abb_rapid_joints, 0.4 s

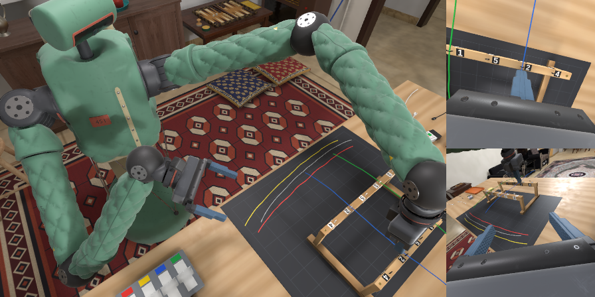R joints 53 5 -41 124 -150 80 25, 678 199 1035, 62 72 -31, 76 -66 0, 110. L joints -53 136 46 73 -67 70 27, 958 507 980, 24 4 -97, 16 -99 0, 0. Torso joints 457. Camera 960 50 1586, -58 29 -76, 46 89 -1
T_ROB_R: MoveAbsJ [53.2,4.7,-41.4,123.7,-150.2,80.5,24.7], vmax, fine, tool0;
T_ROB_R: g_MoveTo 110.0;
T_ROB_L: MoveAbsJ [-53.2,135.6,45.6,72.6,-67.3,70.0,26.8], vmax, fine, tool0;
T_ROB_L: g_MoveTo 0.0;
Set_torso [457.2];

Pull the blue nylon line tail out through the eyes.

T_ROB_L: MoveAbsJ [-53.3,135.6,45.6,72.4,-67.3,70.0,26.7], vmax, fine, tool0;
T_ROB_L: g_MoveTo 12.0;
